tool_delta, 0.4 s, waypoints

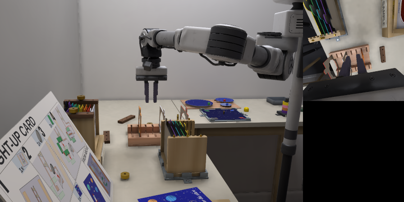R 1 260 1091, 1 100 -1, -100 0 -10, 18. Base. Camera 454, 0 24 97, 100 -1 0

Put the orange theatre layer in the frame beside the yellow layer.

R432536523499500500500 B500500500
